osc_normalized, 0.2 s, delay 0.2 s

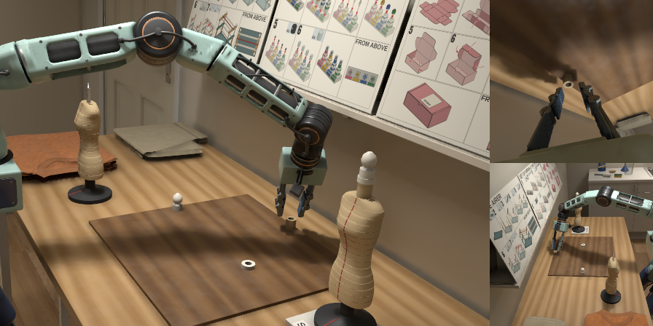R 696 -145 66, 22 44 -87, -89 46 1, 38. Base. Camera -115 -1189 634, 51 79 -33, 85 -52 7

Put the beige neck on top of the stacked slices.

[0.001, 0.003, -0.042, 0.000, 0.000, 0.000, 0.45, 0.000, 0.000, 0.000]
